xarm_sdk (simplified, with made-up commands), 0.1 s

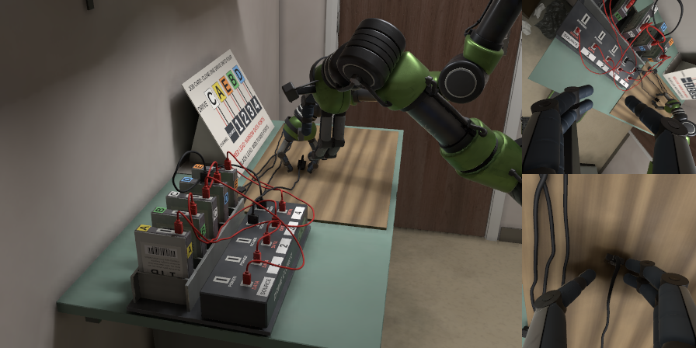R 605 -308 26, 0 -7 -100, -96 -29 2, 40, tips 0 -28 146, 12 31 146, -12 28 146. L 470 220 323, 28 -27 -92, 52 -77 38, 45, tips 0 31 145, 12 -30 147, -12 -30 147. Base. Camera 304 1122 690, 25 -87 -43, -96 -27 -2
right.set_servo_cartesian([604.9, -307.6, 26.0, 179.0, -4.1, -73.1])
right.set_gripper_position(269)
right.move_thumb(0.0, -27.6, 146.0)
right.move_index(11.5, 31.3, 146.4)
right.move_middle(-11.5, 27.6, 146.4)
left.set_servo_cartesian([470.4, 219.8, 322.9, 157.9, -4.3, 35.6])
left.set_gripper_position(300)
left.move_thumb(0.0, 31.4, 145.4)
left.move_index(11.5, -30.0, 146.7)
left.move_middle(-11.5, -30.3, 147.0)
base.move(0.0, 0.0, 0.0)

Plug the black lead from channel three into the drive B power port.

right.set_servo_cartesian([605.6, -307.6, 26.4, 178.9, -4.1, -73.1])
right.set_gripper_position(280)
right.move_thumb(0.0, -28.4, 144.5)
right.move_index(11.5, 31.5, 146.4)
right.move_middle(-11.5, 27.8, 146.2)
left.set_servo_cartesian([470.6, 219.8, 322.8, 157.9, -4.3, 35.6])
left.set_gripper_position(301)
left.move_thumb(0.0, 31.6, 145.7)
left.move_index(11.5, -30.3, 146.8)
